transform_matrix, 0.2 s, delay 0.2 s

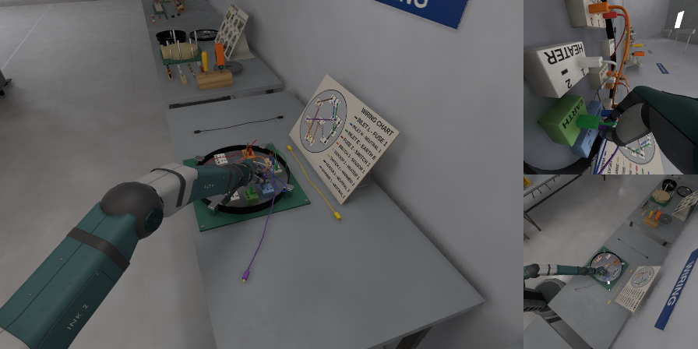R 785 -408 69, 23 -68 -70, 97 22 11, 1, tips 14 34 124, 16 56 126, 7 44 66. Base. Camera -17 -347 766, 76 -5 -65, -7 -100 0
matrix: -0.080 0.970 0.230 0.785 0.701 0.219 -0.679 -0.408 -0.709 0.107 -0.697 0.069; gripper: 0.001; thumb: 0.014 0.034 0.124; index: 0.016 0.056 0.126; middle: 0.007 0.044 0.066
base: 0.000 0.000 0.000

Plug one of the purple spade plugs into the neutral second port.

matrix: 0.040 0.962 0.270 0.781 0.733 0.155 -0.662 -0.411 -0.679 0.225 -0.699 0.058; gripper: 0.000; thumb: 0.018 0.060 0.113; index: 0.022 0.027 0.113; middle: 0.007 0.044 0.063
